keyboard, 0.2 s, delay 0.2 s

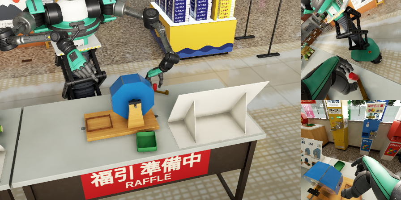R -255 654 1152, 55 82 15, 25 0 -97, 54, tips 15 0 124, 15 94 125, 6 43 74, -10 41 66, -21 39 60. L 14 906 1461, 0 100 0, 93 -1 -36, 36, tips 15 -20 125, 21 -71 126, 4 -72 125, -13 -73 121, -28 -73 109. Base. Camera 951, -1 57 82, 100 1 0

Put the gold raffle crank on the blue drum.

L> f1 s1 x14 thumb 0 -3 0 index 0 3 0 middle 0 3 0 ring 0 3 0 little 0 3 0
